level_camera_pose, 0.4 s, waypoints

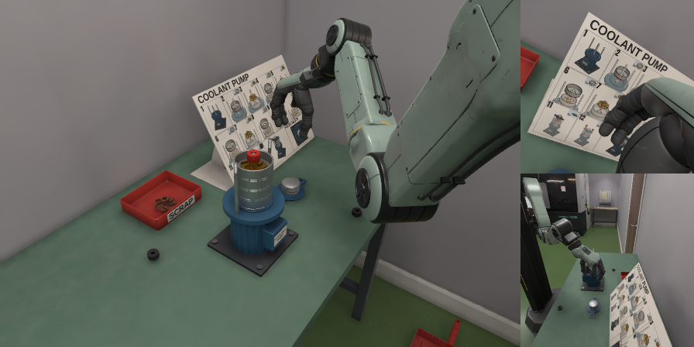R 83 450 842, 0 100 -1, -62 1 79, 58, tips 19 17 149, 31 95 150, 9 95 150, -14 48 80. Camera 678, 1 58 82, 100 -1 0
R521612460500600499438501579058t500500500i500500500m500500500r500500500

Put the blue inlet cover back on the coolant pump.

R523651465500600500418500558059
